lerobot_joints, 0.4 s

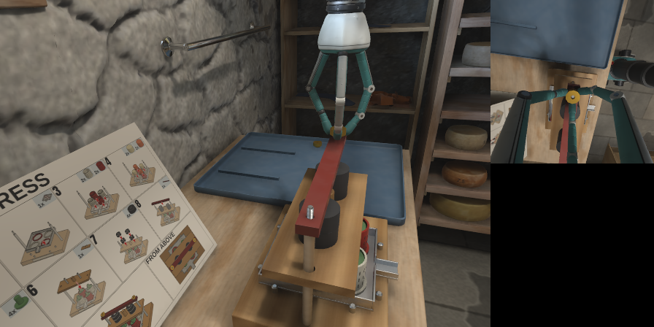R joints 102 26 -92 121 99 -87 -59, 456 21 231, 0 0 -100, -90 44 0, 22, tips 0 -16 198, 16 9 199, -15 9 198. Torso joints 383. Base. Camera 428 622 453, 31 -85 -43, -95 -31 -6
{"j1.pos": 101.7, "j2.pos": 25.6, "j3.pos": -92.4, "j4.pos": 120.5, "j5.pos": 99.1, "j6.pos": -87.1, "j7.pos": -59.5, "grip.pos": 13, "thumb_x.pos": 0.0, "thumb_y.pos": -16.4, "thumb_z.pos": 197.8, "index_x.pos": 16.1, "index_y.pos": 9.2, "index_z.pos": 198.6, "middle_x.pos": -14.9, "middle_y.pos": 8.6, "middle_z.pos": 198.4, "t1.pos": 383.2, "forward.pos": 0.0, "left.pos": 0.0, "turn_left.pos": 0.0}

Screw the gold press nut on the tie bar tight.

{"j1.pos": 104.9, "j2.pos": 25.4, "j3.pos": -95.2, "j4.pos": 120.7, "j5.pos": 100.7, "j6.pos": -84.3, "j7.pos": -1.0, "grip.pos": 4, "thumb_x.pos": 0.0, "thumb_y.pos": -1.4, "thumb_z.pos": 192.8, "index_x.pos": -6.4, "index_y.pos": -3.8, "index_z.pos": 189.6, "middle_x.pos": 7.6, "middle_y.pos": -1.4, "middle_z.pos": 189.4, "t1.pos": 382.2, "forward.pos": 0.2, "left.pos": 0.0, "turn_left.pos": 0.0}
